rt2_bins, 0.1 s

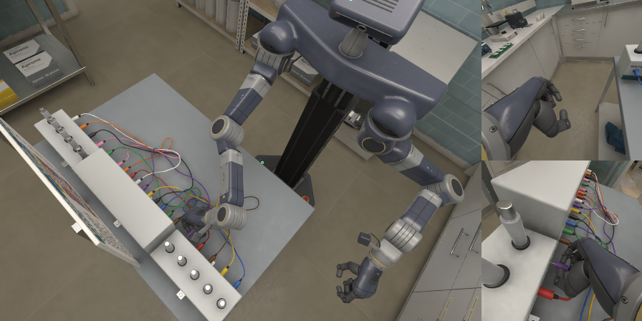R 638 -25 45, 36 12 -92, -2 -99 -14, 2, tips 19 34 106, 19 57 108, 7 45 63, -10 43 56, -22 41 51. L 442 404 130, 24 -35 -91, -82 -57 0, 10, tips 17 -29 106, 18 -65 108, 7 -44 74, -10 -41 66, -21 -39 60. Base. Camera 742 178 982, -40 -26 -88, -68 72 10

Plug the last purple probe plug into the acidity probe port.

0 124 128 128 128 128 128 255 128 125 130 127 130 129 128 128 128 128 128 128 128 128 128 128 128 128 128 128 128 227 128 128 128 128 128 128 128 128 128 128 128 128 128 128 128 128 128 128
